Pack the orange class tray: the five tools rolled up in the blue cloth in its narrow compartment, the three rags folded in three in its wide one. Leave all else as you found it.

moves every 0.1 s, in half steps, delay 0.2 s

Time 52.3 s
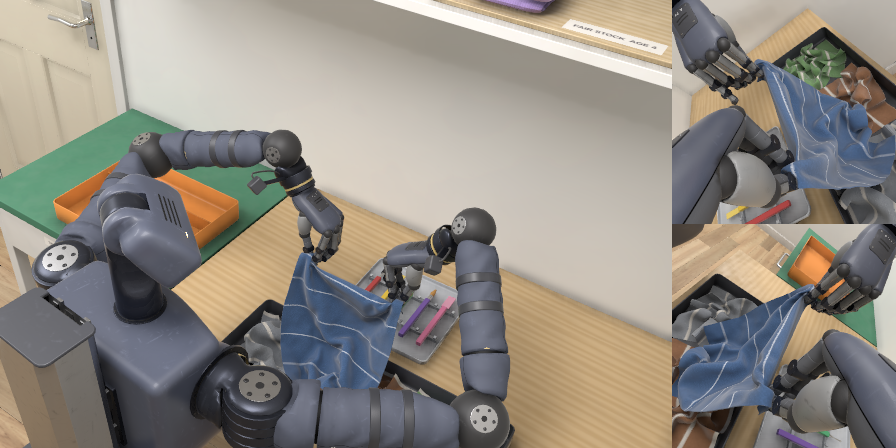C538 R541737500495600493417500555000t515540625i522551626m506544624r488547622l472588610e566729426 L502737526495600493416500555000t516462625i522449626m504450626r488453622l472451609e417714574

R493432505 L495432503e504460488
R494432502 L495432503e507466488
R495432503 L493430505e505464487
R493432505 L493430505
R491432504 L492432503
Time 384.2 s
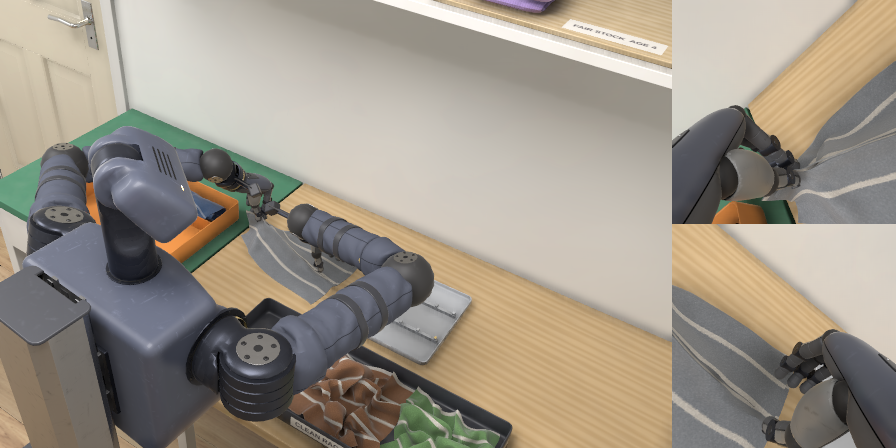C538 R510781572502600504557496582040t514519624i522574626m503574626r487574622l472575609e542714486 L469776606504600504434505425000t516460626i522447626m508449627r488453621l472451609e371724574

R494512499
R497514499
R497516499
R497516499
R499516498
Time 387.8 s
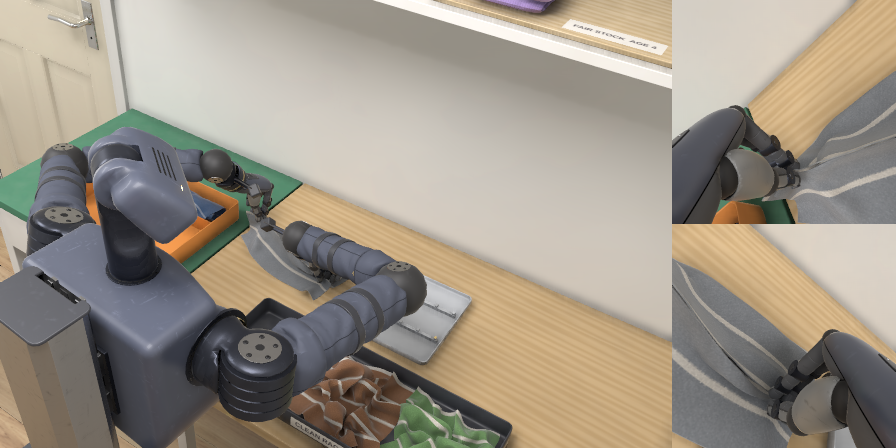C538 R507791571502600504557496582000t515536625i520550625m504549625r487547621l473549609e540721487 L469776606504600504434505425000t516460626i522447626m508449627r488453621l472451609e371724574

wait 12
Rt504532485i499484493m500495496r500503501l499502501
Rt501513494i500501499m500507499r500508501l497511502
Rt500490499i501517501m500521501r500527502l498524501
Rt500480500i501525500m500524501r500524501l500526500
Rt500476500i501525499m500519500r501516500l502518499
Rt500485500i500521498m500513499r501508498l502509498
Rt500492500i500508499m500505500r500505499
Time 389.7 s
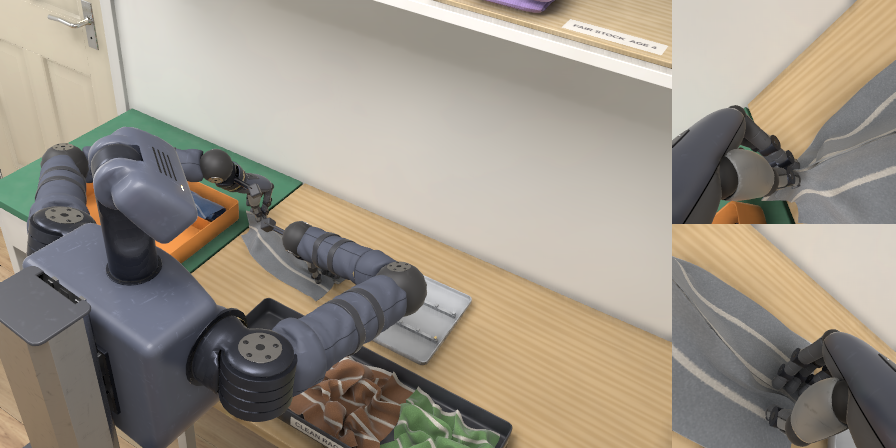C538 R507791571502600504557496582027t515526624i521567626m504570626r487571623l471573611e540721487 L469777606503600504434505425000t516460626i522447626m508449627r488453621l472451609e371724574

Rt500496500i500500501m500501500r500504499
Ri500496501
Rm500499500
Rt501504500i500500499r500497500l500497500
Rt501510500i500499500m500499500
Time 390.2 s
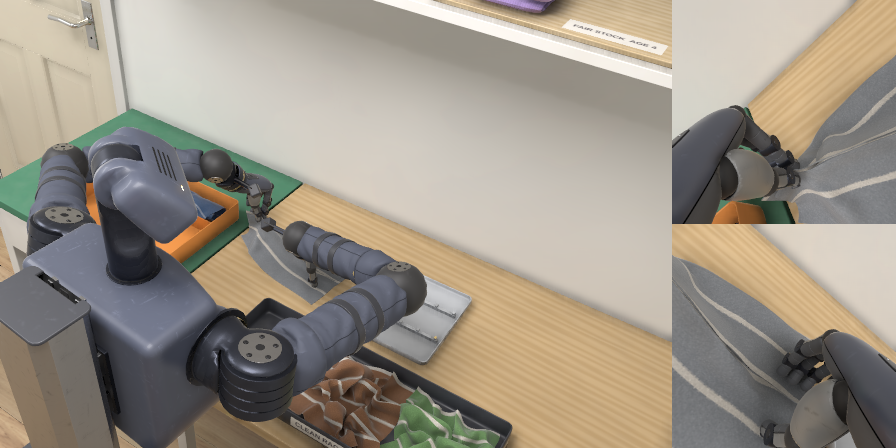C538 R507791571502600503557496582046t515516624i521577625m504577625r488577622l472579609e540721487 L469777606503600504434505425000t516460626i522447626m508449627r488453621l472451609e371724574

Rt501513499i500497500m500498500
Rl500498500
Ri500497500m500497500r500497500l500497500
Rt500501500r500496500l500496500
Rt500499501m500498500
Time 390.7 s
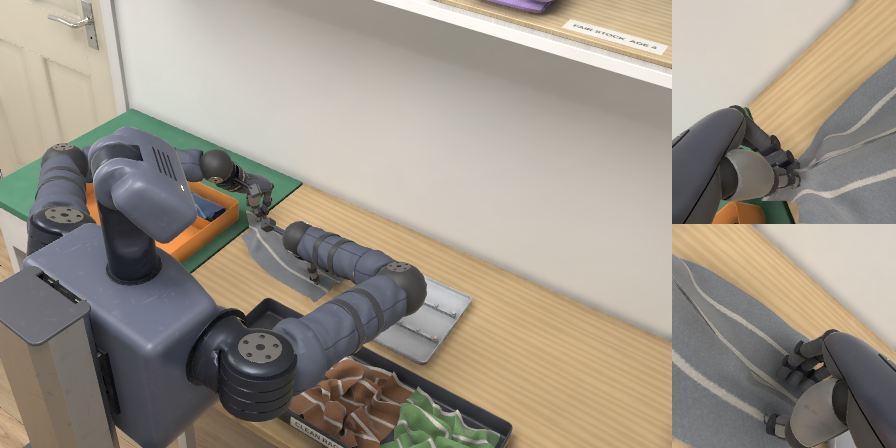C538 R507791571502600503557496582032t516527623i521574625m504575625r488573622l472575609e540721487 L469777606503600504434505425000t516460626i522447626m508449627r488453621l472451609e371724574

Rt499498501r500497500l500498500
Rt499498501m500499500l500498500
Rm500499500r500498500
Rt500498500
Rm500499500l501499500
hold
R500498500t500503500i500498500m500498500
R501494502t501510498i500494499m500497499
R502488503t501517496i500491498m500495499
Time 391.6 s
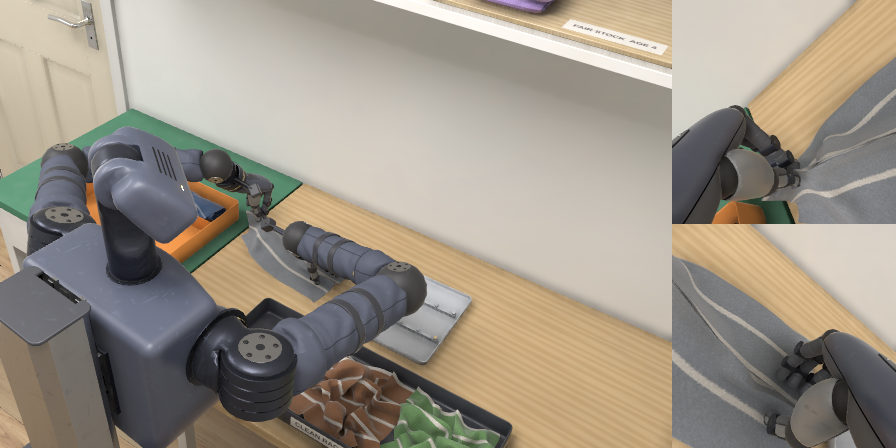C538 R507791571502600504557496582031t515526624i521573625m504572625r488568621l473570609e540721487 L469777606503600504434505425000t516460626i522447626m508449627r488453621l472451609e371724574

R505488504t501515496i500492498m500495499r500498500l500498500
R504488502t499490502i500501501m500500501r500502500l500502500
R504488502
R502490503e499488503
hold
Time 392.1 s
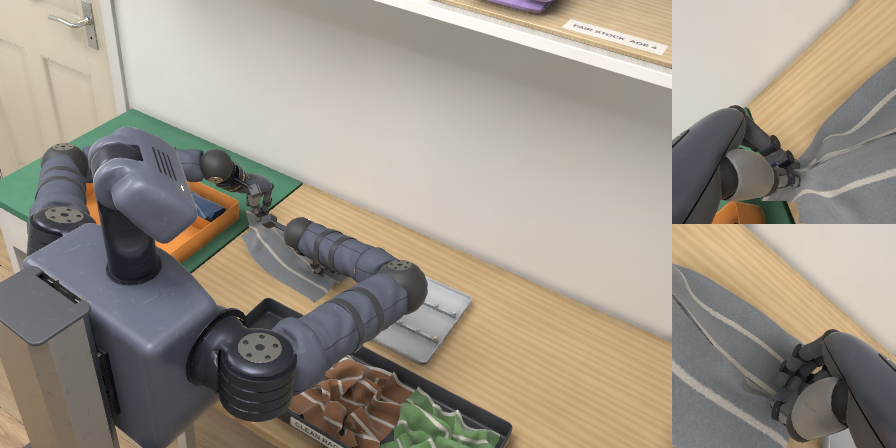C538 R508789572502600504557496582011t516540621i521565624m504566624r488567621l473569609e540720487 L469777606503600504434505425000t516460626i522447626m508449627r488453621l472451609e371724574

hold
hold
hold
R501504502
R502506503498500501500
R503506505
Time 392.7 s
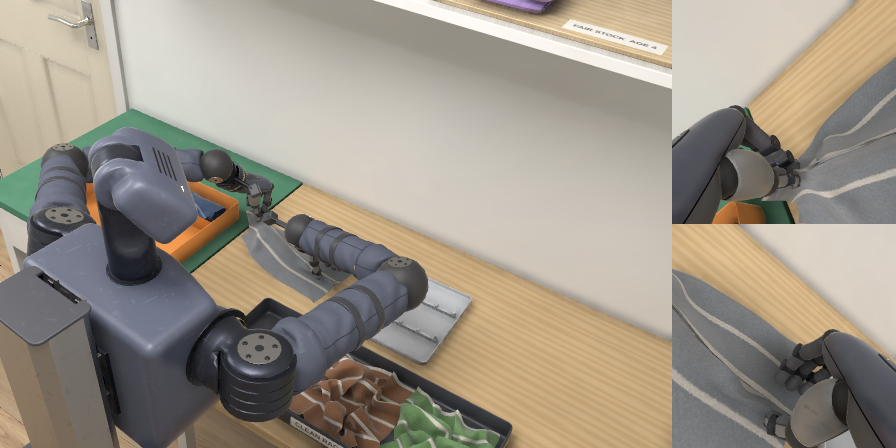C538 R508788572502600504557496582029t515525624i521569625m504569625r488570621l473571609e540718487 L469777606503600504434505425000t516460626i522447626m508449627r488453621l472451609e371724574

R503506505
R502506503
R502506503
R501508502
R500510500
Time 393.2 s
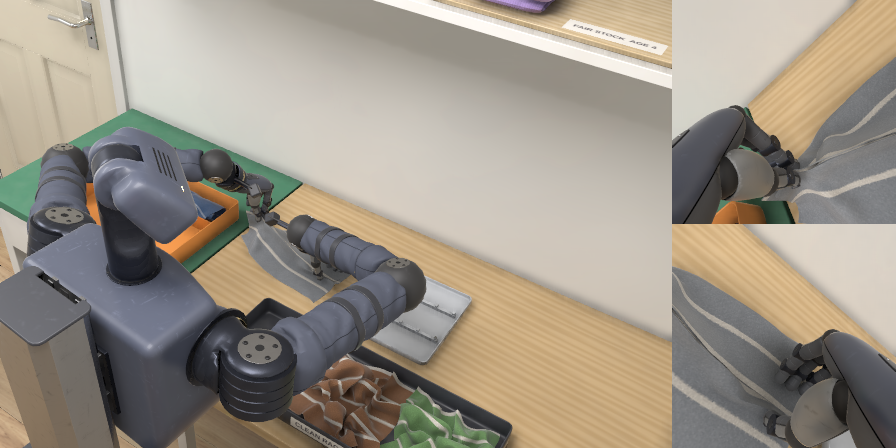C538 R509789574502600503557497582029t515525624i521569625m504569625r488570621l473571609e539719488 L469777606503600504434505425000t516460626i522447626m508449627r488453621l472451609e371724574

R499510498
R501508497
R501506497
hold
hold
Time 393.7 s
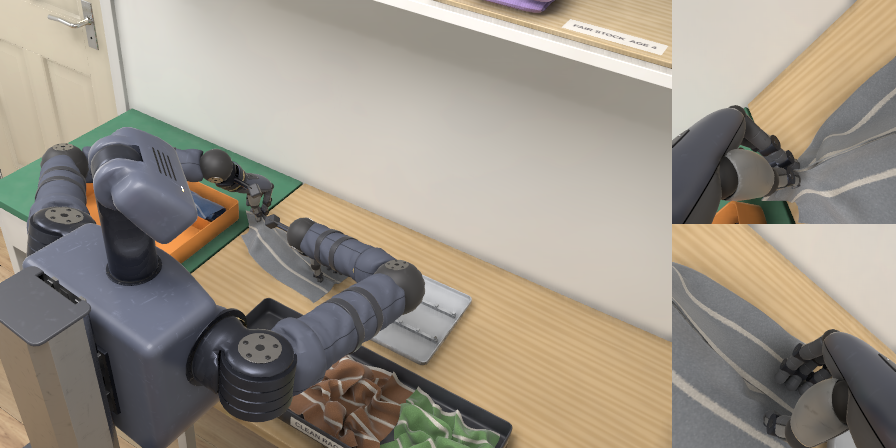C538 R509791574502600503557496582029t515525624i521569625m504569625r488570621l473571609e539720488 L469776606504600504434505425000t516460626i522447626m508449627r488453621l472451609e371724574

Rt500503501i500497500m500496500r500496500l500496500
Rt500504500i500496500m500495500r500495500l500495500
Ri500496500r500495500
Rt500505500i500496500m500495500r500495500l500495500
Ri500496500m500495500r500495500l500496500
Rt500504500i500495500m500495500r500495500l500496500
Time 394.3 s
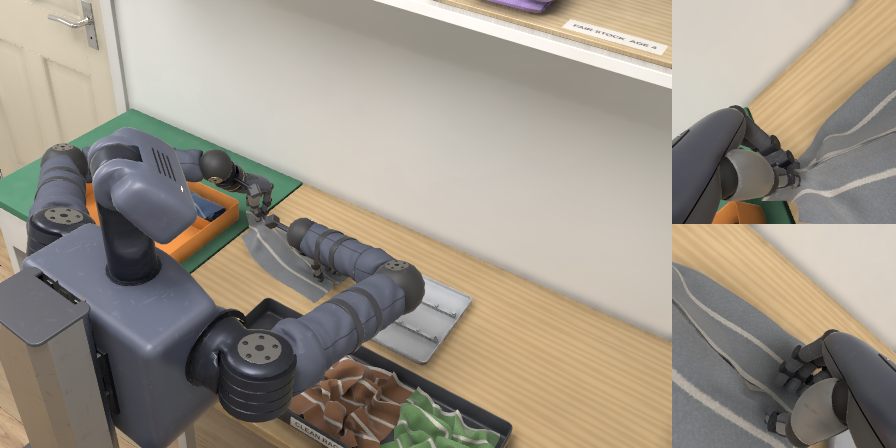C538 R509791573502600503557497582022t515528624i521565625m504564625r488565622l473567609e539721488 L469776606504600504434505425000t516460626i522447626m508449627r488453621l472451609e371724574

Rt500505500i500495500m500495500r500495500l500496500
Rt500505500i500495500m500495500r500495500l500496500
Rt500505500i500495500m500495500r500495500l500496500
Rt500506500i500495500m500495500r500495500l500496500
Rt500506500i500495500m500494500r500495500l500496500
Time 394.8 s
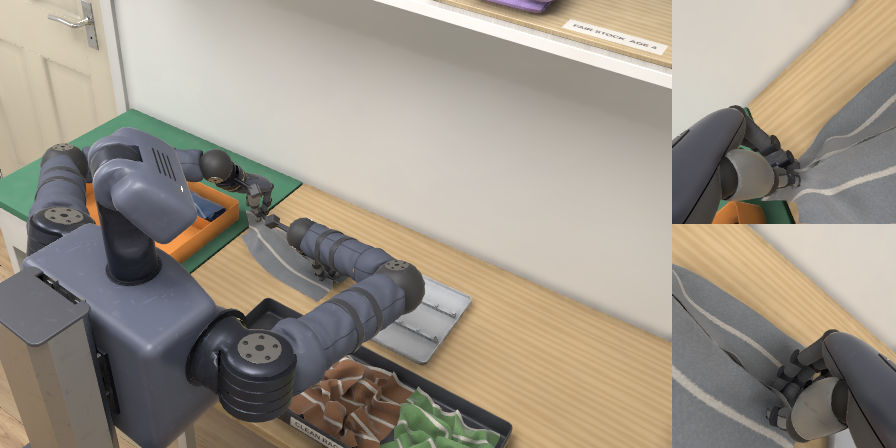C538 R509791574502600503557497582011t515532625i521558625m504558626r488557622l472560609e539721488 L469776606504600504434505425000t516460626i522447626m508449627r488453621l472451609e371724574

Rt500506500i500494500m500494500r500495500l500496500
Rt500506500i500494500m500494500r500495500l500496500
Rt500507500i500493499m500494500r500495500l500495500
Rt500507499i500496499m500498499l500494500
Rt501519493i499490496m501495497
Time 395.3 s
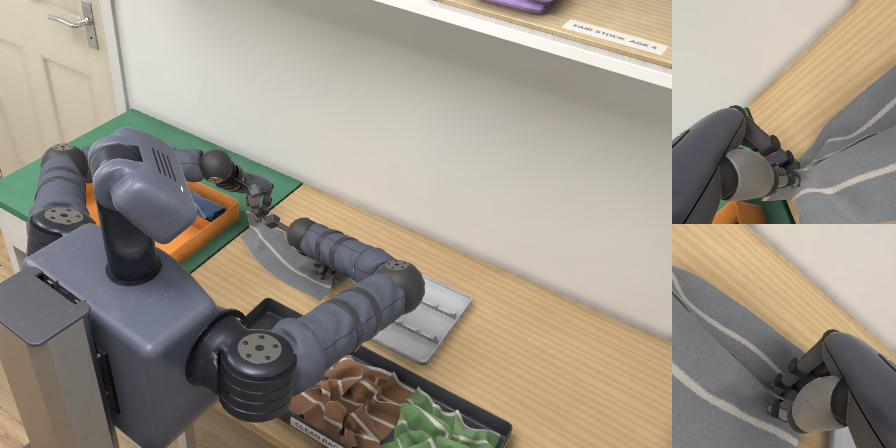C538 R509791574502600503557496582000t515537626i521552626m504551626r487549622l472554609e539720488 L469776606504600504434505425000t516460626i522447626m508449627r488453621l472451609e371724574

Rt503531487i498483493m501491495
R502508499t504538481i497478490m501488494
hold
hold
Ri498481491
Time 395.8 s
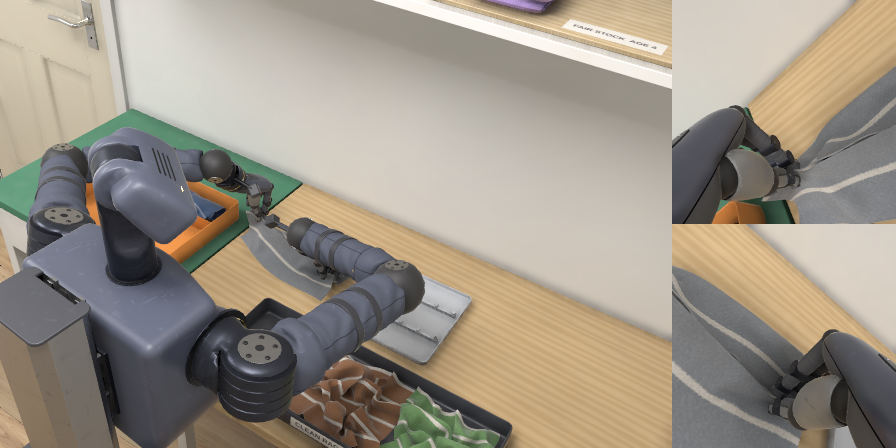C538 R509791574502600503557496582000t515538626i520550625m503551626r487547622l472549609e539720488 L469776606504600504434505425000t516460626i522447626m508449627r488453621l472451609e371724574

hold
R503508501
hold
hold
R503506501
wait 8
R503500501
R503494501
R503490501
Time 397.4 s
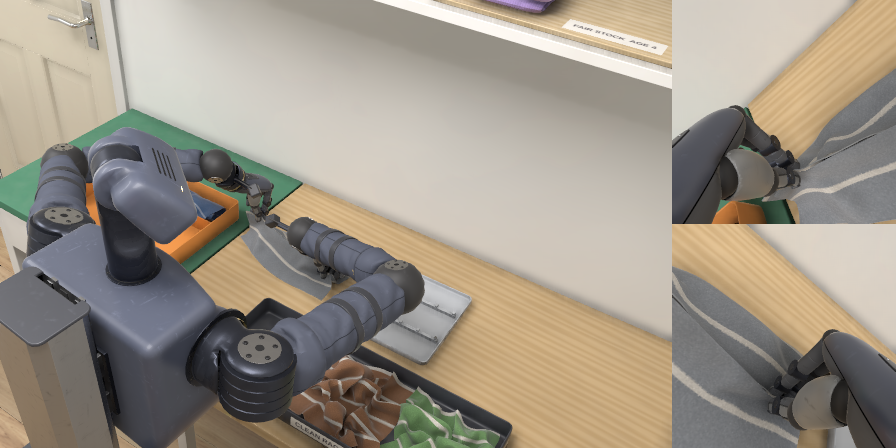C538 R509791574502600503557497582000t515538626i521550626m503549626r487547622l472549609e539721488 L469776606504600504434505425000t516460626i522447626m508449627r488453621l472451609e371724574

R502486499
R502484499
R502482499
R502480499
R503478501e503478501
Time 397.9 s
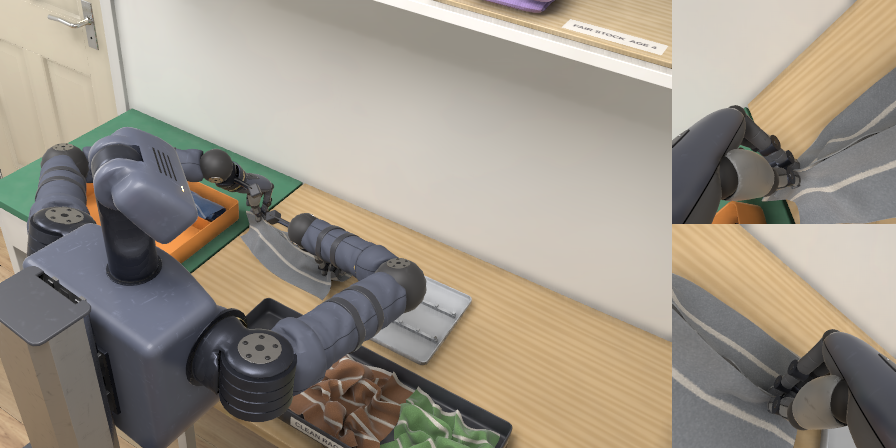C538 R510788574502600503557497582000t515539626i521550626m503549625r487547622l472549609e539719487 L469777606503600504434505425000t516460626i522447626m508449627r488453621l472451609e371724574

R504476502e501482502
R504474502e501486502
R504476502
R505476504
R504476502
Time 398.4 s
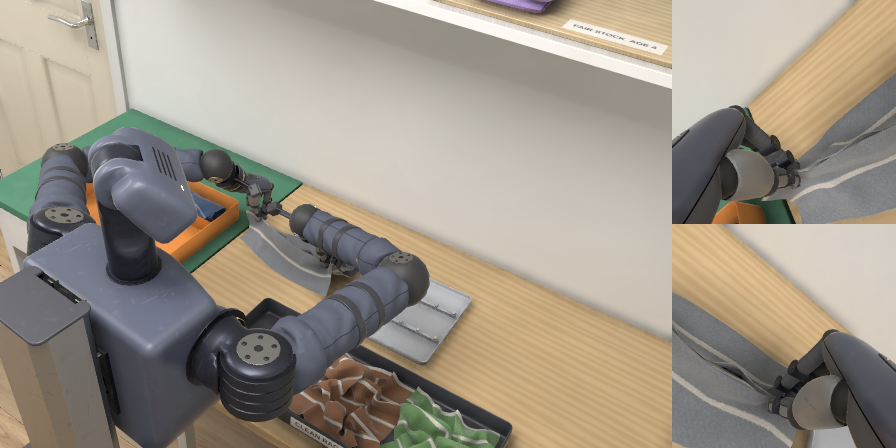C538 R510782574502600503557497582000t515539626i521550626m503549626r487547622l472549609e540715487 L469777606503600504434505425000t516460626i522447626m508449627r488453621l472451609e371724574

R506478501
R503486501
hold
hold
hold
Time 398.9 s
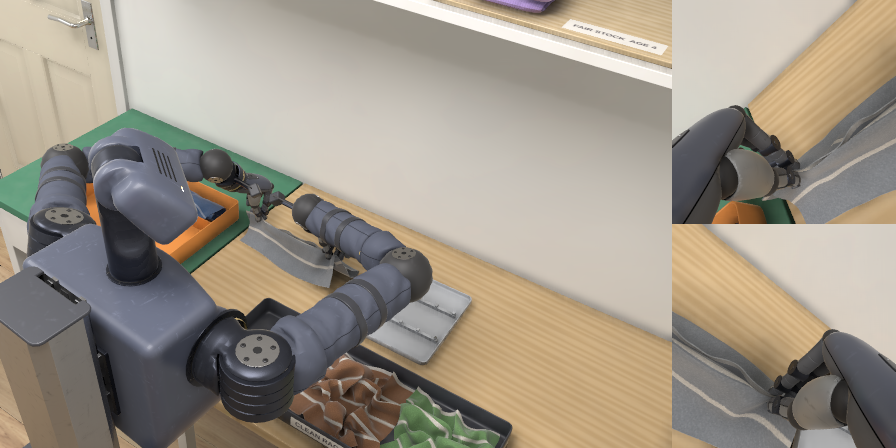C538 R512777575502600503557497582000t515539626i521550626m503549625r487547622l472549609e541712487 L469776606504600504434505425000t516460626i522447626m508449627r488453621l472451609e371724574

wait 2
R500498500 L500498500
R502488499500498500500 L500488500
R503476501500496500500 L498476501500498500500
R504470499502496499500 L497470499
R504470499 L499470498500498500500
R504472502500496500500 L497472499500496500500
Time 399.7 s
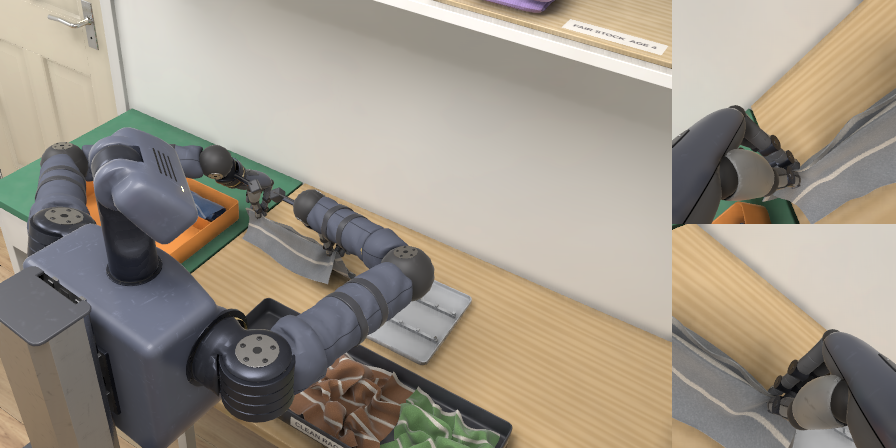C538 R512773575502600503555497583000t515539626i521550626m503549625r487547622l472549609e541711486 L469773606504600504434505425000t516460626i522447626m508449627r488453621l472451609e370723574

R504472502500496500500 L498472501
R506470501502498499500e504476495 L498472501
R504470499502498499500 L500468500501498502500
R502466499501496502500 L497464499
R502460499501496502500 L499460498500498500500
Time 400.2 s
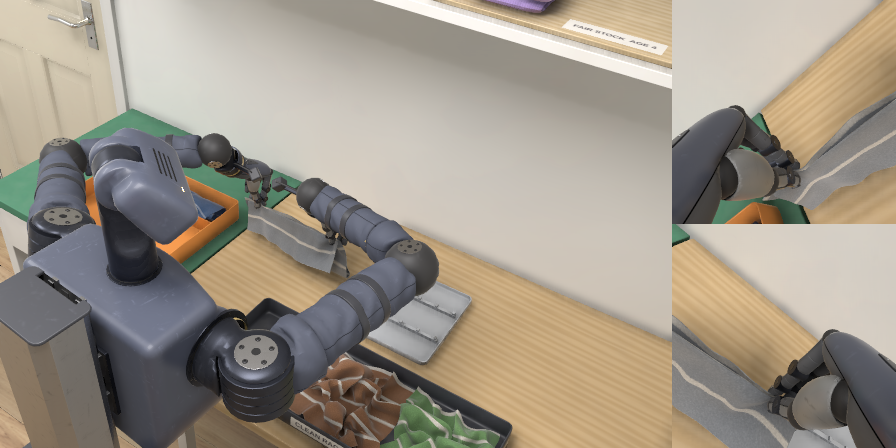C538 R513765576503600504553495585000t515539626i521550626m503549625r487547622l472549609e543707485 L468765606503600504436505423000t516460626i522447626m508449627r488453621l472451609e370721574

R503456501501496502500 L499458498e501480502
R502456499502496503500 L499456498500496500500e499476503
R502456499502496503500 L497456499
R502458499501496504500 L499458498500498500500
R503454501 L500456500500498500500
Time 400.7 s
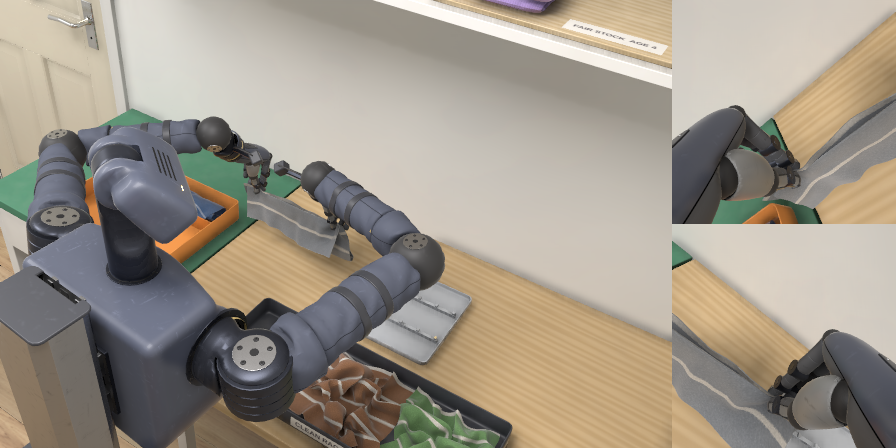C538 R513755575500600506550495587000t515539626i521550626m503549625r487547622l472549609e544701483 L468754606503600504438505422000t516460626i522447626m508449627r488453621l472451609e371716575

R503462501501498502500 L497460499
R500476500501498502500 L497476499
L500492500
hold
hold
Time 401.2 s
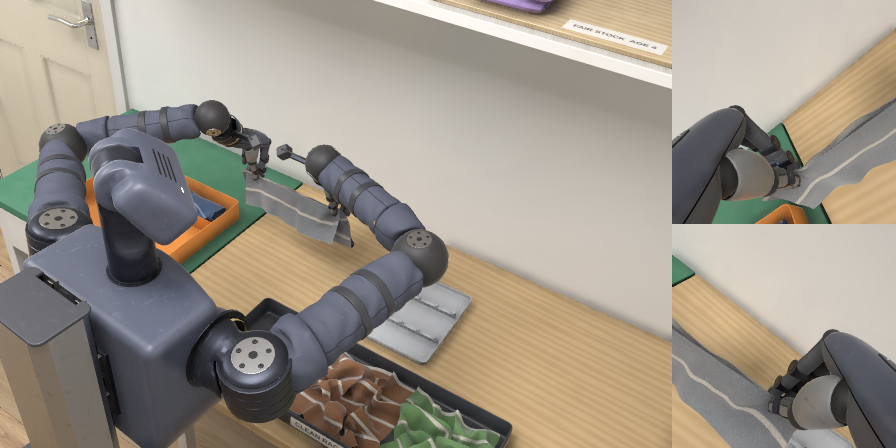C538 R513745576498600506548495588000t515539626i521550626m503549625r487547622l472549609e545698481 L468745606503600504439505421000t516460626i522447626m508449627r488453621l472451609e371713575

hold
hold
hold
hold
hold
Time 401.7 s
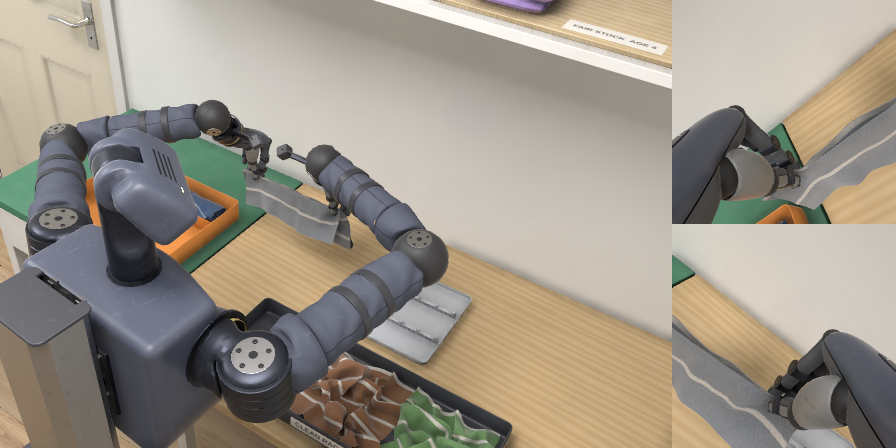C538 R513745576498600506548495588000t515539626i521550626m503549625r487547622l472549609e545698481 L468745606503600504439505421000t516460626i522447626m508449627r488453621l472451609e372713575

hold
hold
B500500504
B500500514
B500500529
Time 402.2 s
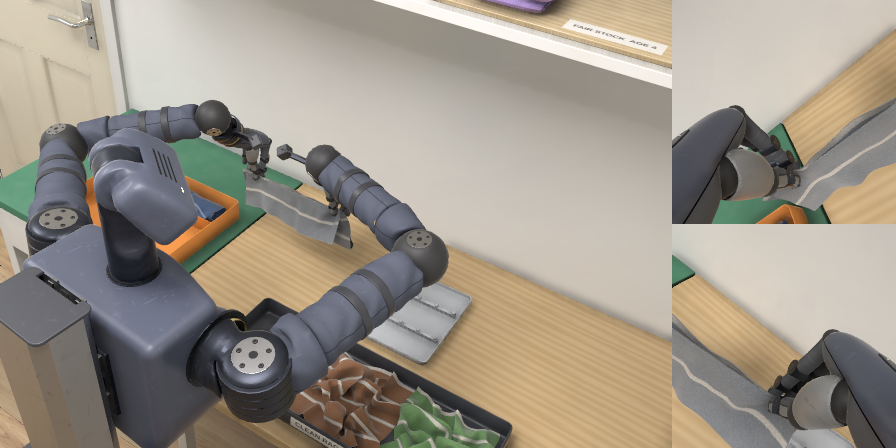C538 R513746576498600506548496588000t515539626i521550626m503549625r487547622l472549609e545698481 L468745606503600504439505421000t516460626i522447626m508449627r488453621l472451609e372713575

R497498502 L494500502 B500500543
L492500503500498500500 B500500555
R496498501 B500500564
R497500499500498500500 L497498499 B500500570
B500500573
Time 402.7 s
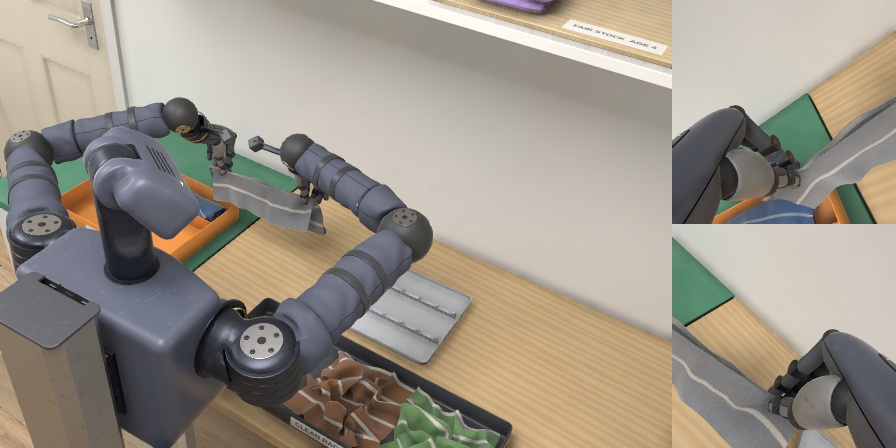C538 R493745587497600506534496594000t515539625i521550626m503549625r487547622l472549609e540698495 L444745610502600505452505413000t516460626i522447626m508449627r488453621l472451609e356713567

B500500573
B500500571
B500500565
B500500557
B500500547
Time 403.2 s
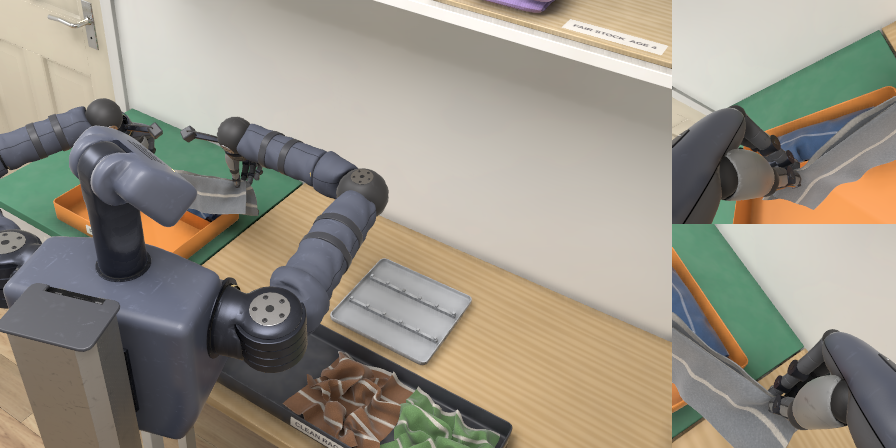C538 R453746600495600505507496600000t515539625i521550626m503549625r487547622l472549609e523698524 L399745608501600505477505403000t516460626i522447626m508449627r488453621l472451609e327713544

R504498499 B500500535
L503500501 B500500520
R504500499 B500500507
R507500500501502502500 L506500501
hold
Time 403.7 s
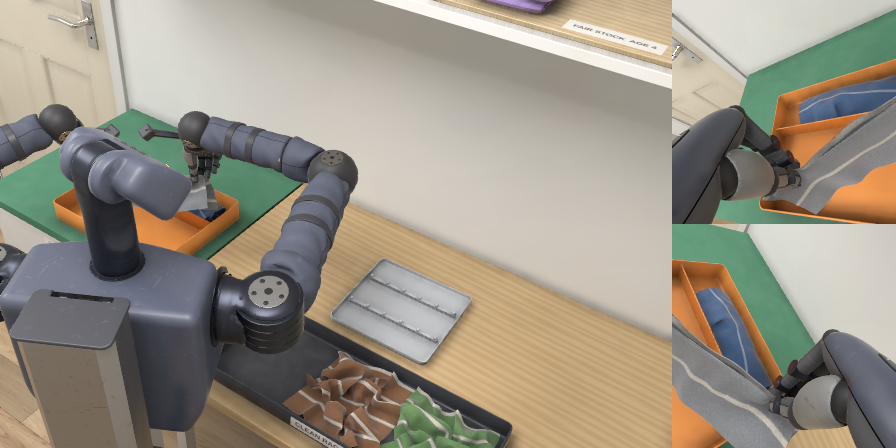C538 R432745601495600504493496600000t515539625i521550626m503549625r487547622l472549609e510698538 L378745603501600505491505401000t516460626i522447626m508449627r488453621l472451609e313713526

R502500499500500500500
hold
hold
hold
hold
